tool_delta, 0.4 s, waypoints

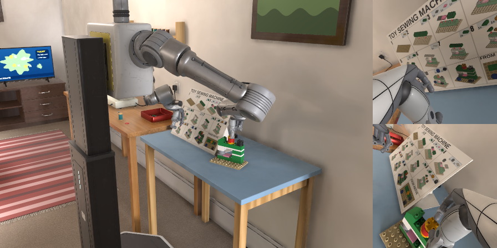R 216 558 1521, -9 100 3, 23 -1 97, 12, tips 16 31 122, 18 70 123, 7 48 68, -11 47 61. L -48 574 1725, 0 100 0, -44 0 -90, 29, tips 15 -19 122, 17 -81 123, 7 -47 80, -11 -44 71. Base. Camera 687, 0 31 95, 100 1 0

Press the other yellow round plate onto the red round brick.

R500500496500500500488t501514496i503486494m500500500r500500500 L500500500500500500499t500500500i500499500m500500500r500500500 B500500500
